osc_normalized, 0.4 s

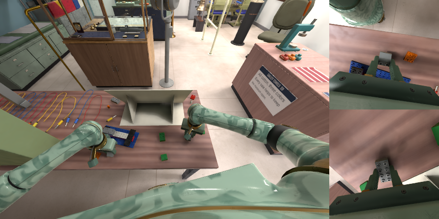R 364 -221 19, 0 1 -100, 52 86 1, 30. L 359 214 38, 0 0 -100, 31 95 0, 30. Base. Camera 123 -17 615, 60 -14 -79, -23 -97 0

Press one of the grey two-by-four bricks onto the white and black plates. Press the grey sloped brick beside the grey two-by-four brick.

[0.000, 0.000, 0.000, 0.000, 0.000, 0.000, 0.99, 0.114, 0.045, 0.140, 0.000, 0.009, -0.437, 0.98, 0.000, 0.000, 0.000]
